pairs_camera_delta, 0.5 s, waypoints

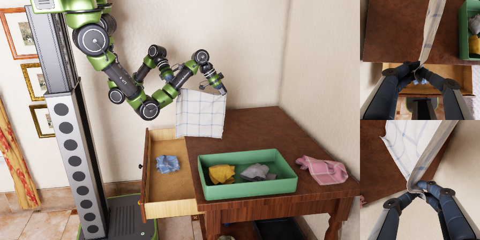R 225 -145 1403, 49 42 76, -29 -74 60, 0, tips 0 -3 145, 12 4 147, -12 1 146. L -6 -146 1432, 49 78 39, 3 44 -90, 0, tips 0 3 141, 12 -4 144, -12 -4 143. Base. Camera 1542, -5 -90 -43

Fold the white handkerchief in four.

R: position x=-2 y=+0 z=+1 rotation rx=-0.6 ry=-1.4 rz=+0.1 thumb thumb_x=+0 thumb_y=+31 thumb_z=-21 index index_x=+0 index_y=-26 index_z=-15 middle middle_x=+0 middle_y=-23 middle_z=-14 | L: position x=-4 y=+2 z=-5 rotation rx=+0.2 ry=-1.1 rz=+0.5 thumb thumb_x=+0 thumb_y=-20 thumb_z=-14 index index_x=+0 index_y=+18 index_z=-10 middle middle_x=+0 middle_y=+14 middle_z=-8 | base forward=+0 left=+0 turn_left=+0.0
